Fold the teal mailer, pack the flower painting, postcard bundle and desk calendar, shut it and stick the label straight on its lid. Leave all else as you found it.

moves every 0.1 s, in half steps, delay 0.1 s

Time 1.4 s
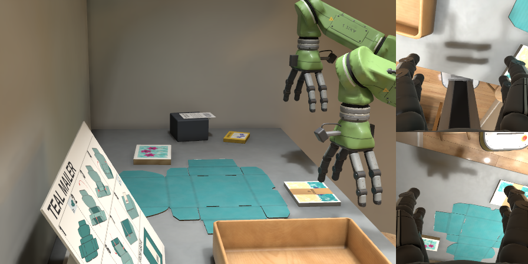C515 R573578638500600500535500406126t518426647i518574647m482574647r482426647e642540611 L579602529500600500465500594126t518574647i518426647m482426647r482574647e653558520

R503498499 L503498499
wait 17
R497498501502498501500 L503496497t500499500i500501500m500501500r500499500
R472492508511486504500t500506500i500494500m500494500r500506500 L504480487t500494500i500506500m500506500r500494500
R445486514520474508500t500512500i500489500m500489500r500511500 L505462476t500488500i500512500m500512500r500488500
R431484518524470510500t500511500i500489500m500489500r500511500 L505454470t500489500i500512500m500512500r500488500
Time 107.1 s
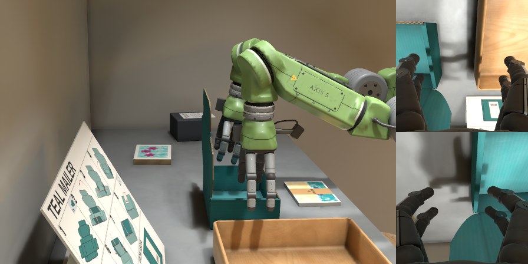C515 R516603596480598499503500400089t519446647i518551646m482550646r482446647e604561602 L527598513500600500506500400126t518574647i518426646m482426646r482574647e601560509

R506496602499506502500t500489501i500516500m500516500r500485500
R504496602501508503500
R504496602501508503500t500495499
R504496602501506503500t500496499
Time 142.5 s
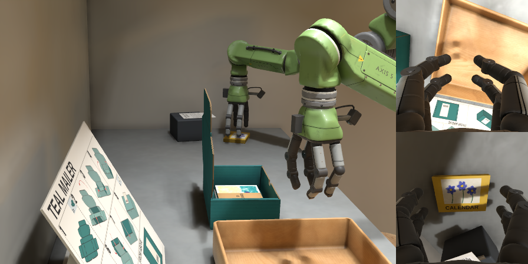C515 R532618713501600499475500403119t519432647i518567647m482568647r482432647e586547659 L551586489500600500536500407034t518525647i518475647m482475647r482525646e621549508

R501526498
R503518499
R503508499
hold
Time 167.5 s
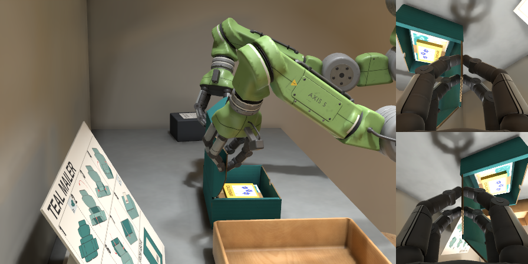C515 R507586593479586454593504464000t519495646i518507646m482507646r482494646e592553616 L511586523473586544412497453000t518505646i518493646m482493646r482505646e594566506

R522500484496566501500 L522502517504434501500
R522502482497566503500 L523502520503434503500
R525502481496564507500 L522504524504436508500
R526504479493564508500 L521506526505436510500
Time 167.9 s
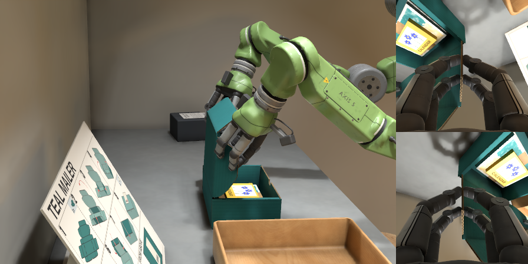C515 R511586590458585468565503424000t519495646i518507646m482507646r482494646e608560612 L515586526454585527445496417000t518505646i518493646m482493646r482505646e607574511

R526506477492564512500 L523508526507436513500
R526510477490560518500 L525512527507440519500
R529514480488554526500 L528516525509446526500
R531520480488546532500 L528522523509452532500
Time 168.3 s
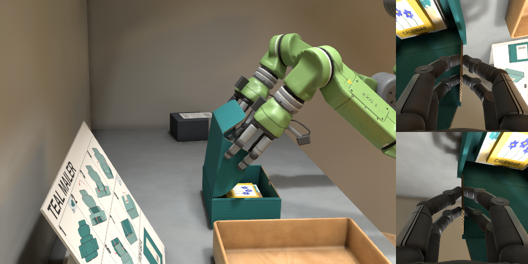C515 R516588587438578487524503403000t519495646i518507646m482507646r482494646e623565610 L519587531437577506488497401000t518505646i518493646m482493646r482505646e621580517

R532524485489536536500 L531528520507464538500
R533530489489524541500 L531532514506476542500
R531532495493512544500 L529536509503488543500
R528534498495504544500 L526538504499496544500
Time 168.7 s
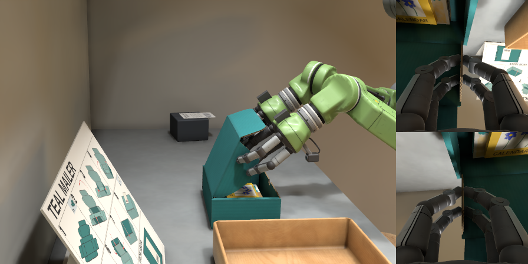C515 R522592585418557498500497400000t519495646i518507646m482506646r482494646e640571615 L525592533418557491512503401000t518505646i518493646m482493646r482505646e640585515

R525536499497500543500t500526484i500463475m500464474 L525540501497500543500i500539472
R521534500498500539500 L520538502496500539500
R517532499499500535500 L516536503498502535500
R513528500499498531500 L512534502499502531500
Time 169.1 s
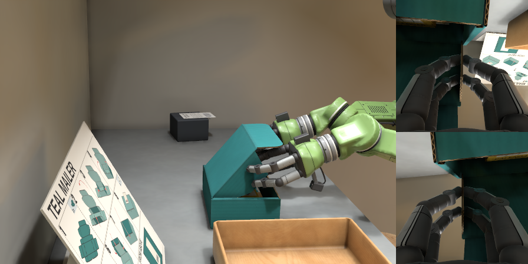C515 R526598585405531498500495400000t519495646i518507646m482506646r482494646e652576623 L530598534406531490512504401000t518505646i518493646m482493646r482505646e656586507

R509524499499498525500 L510528501499500525500
R507518498500500521500 L508524502498500518500
R503510499500500513500 L503516503498502512500
R501502498
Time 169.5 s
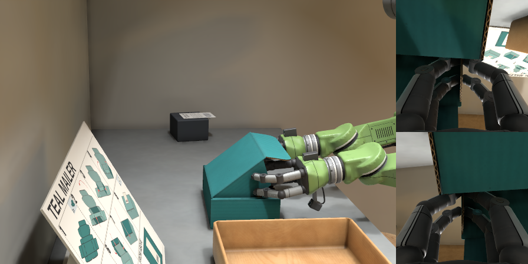C515 R528603585401515497502494400000t519495646i518507646m482506646r482494646e655580625 L531602534402515490511505401000t518505646i518493646m482493646r482505646e661587504

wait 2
Lt500486493i500522488m500519490r500480489
Lt500499500i500501500m500501500r500499500
Lt500501500i500499500m500499500r500501500
L500504500t500501500i500499500m500498500r500501500
Lt500501499i500498499m500498499r500501499
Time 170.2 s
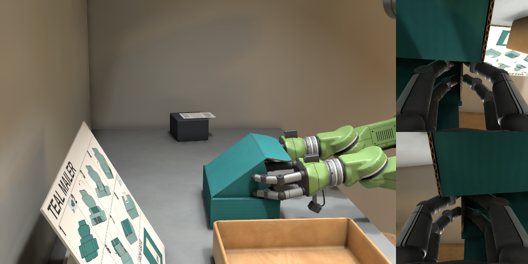C515 R528603585401514497502494400000t519495646i518507646m482506646r482494646e655581625 L532602534401513490510505401000t518508647i518491647m482491647r482508647e661587504

Lt500502499i500498499m500498499r500501499
Lt500508499i500492500m500492500r500509499
Lt500512499i500491501m500491501r500513499
Lt501511499
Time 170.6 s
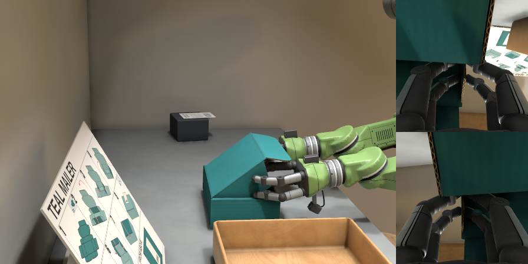C515 R528603585401514497502494400000t519495646i518507646m482506646r482494646e655581625 L531603534401514490510505401011t518514646i518487646m482487646r482513646e661587504

Lr500505500
Lt500500501i500498500r500500501
Lt500497501
hold
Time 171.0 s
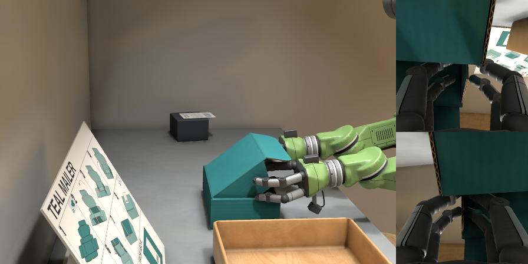C515 R528603585401514497502495400000t519495646i518507646m482506646r482494646e655581625 L531603534401514490510505401024t519521646i518482647m482482647r482520647e661587504

Lr500499500
hold
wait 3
L525498501
L566498504
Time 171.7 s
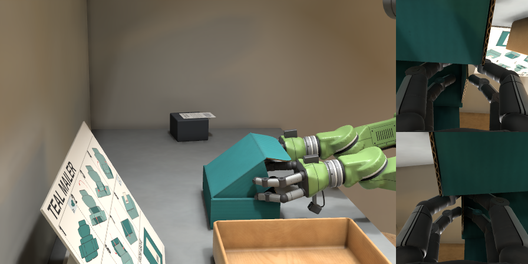C515 R528603585401514497502495400000t519495646i518507646m482506646r482494646e655581625 L532603534401514490510505401022t519519647i518481647m482482647r482519647e661587504

L579494487499496496500t500502500i500498500m500497500r500502500
L560490454499488491500
L526490431500486481500t500505500i500495500m500495500r500505500
L493488427503492470500m500496500
